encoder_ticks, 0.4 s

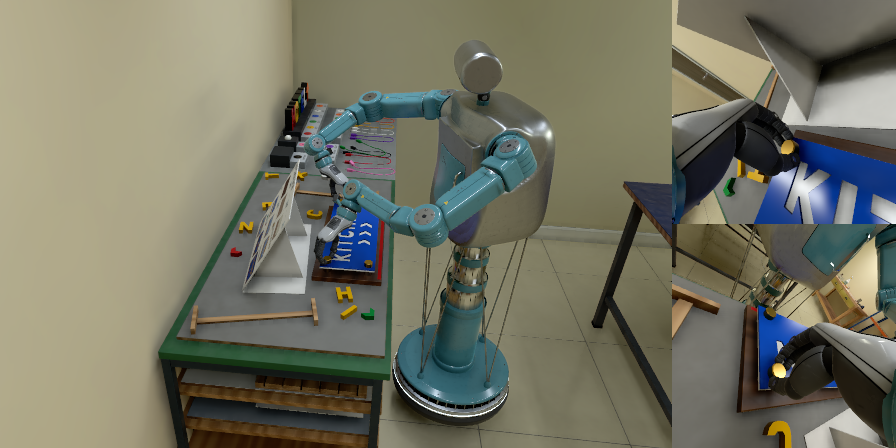R joints 83 46 -101 73 125 -80 -111, 435 -261 899, -3 2 -100, -63 77 3, 21, tips 15 30 124, 24 66 125, 6 66 125. L joints 63 17 -76 86 21 -97 97, 549 112 898, 3 2 -100, -81 -58 -3, 22, tips 16 -29 124, 23 -66 125, 6 -66 124. Torso joints 352. Base. Camera 811 1461 1820, -18 -85 -50, -98 19 2
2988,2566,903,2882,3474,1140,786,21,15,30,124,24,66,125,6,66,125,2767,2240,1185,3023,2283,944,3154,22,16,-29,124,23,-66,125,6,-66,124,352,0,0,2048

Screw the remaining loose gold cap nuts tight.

3000,2766,857,3147,3417,1557,1282,5,16,42,121,23,58,123,6,59,123,2799,2419,1133,3137,2406,1321,2752,5,17,-43,120,22,-60,124,6,-59,122,351,0,0,2048
